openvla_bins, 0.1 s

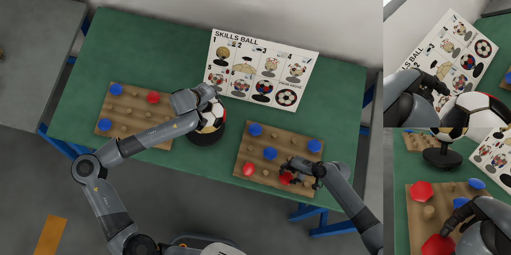R 384 195 1526, -30 56 77, -59 -74 31, 21, tips 16 21 124, 26 71 125, 6 45 64, -14 43 56. L 51 -84 1390, -1 31 95, -66 72 -24, 61, tips 16 6 124, 28 -99 125, 6 -44 75, -13 -40 67. Base. Camera 2334, 0 -33 -95

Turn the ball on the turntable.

128 128 128 128 128 128 15 128 128 128 128 128 128 128 128 128 128 128 128 127 129 132 128 128 128 162 128 128 128 128 128 128 128 128 128 128 128 128 128 128 128
